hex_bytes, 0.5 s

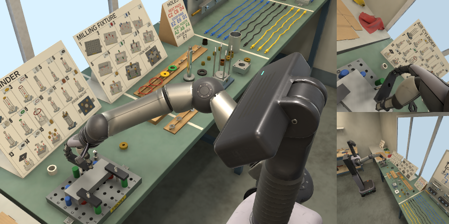R -271 861 791, 0 100 0, -82 0 57, 74, tips 11 -2 104, 21 84 105, 6 84 105, -9 36 47. Base. Camera 1819, 0 65 76, 100 1 0

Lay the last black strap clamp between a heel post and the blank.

7FF80480680080080043D8197F280B800800800800800800800800800800800800
